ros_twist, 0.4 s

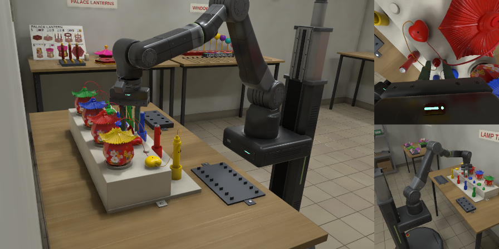R 676 87 110, 0 0 -100, 85 -52 0, 29. Base. Camera 977 973 460, -46 -82 -34, -88 48 5

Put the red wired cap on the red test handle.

twist: {linear: {x: 0.000, y: 0.000, z: -0.006}, angular: {x: 0.00, y: 0.00, z: 0.00}}
gripper: {position: 0.000}
cmd_vel: {linear: {x: 0.000, y: 0.000}, angular: {z: 0.000}}
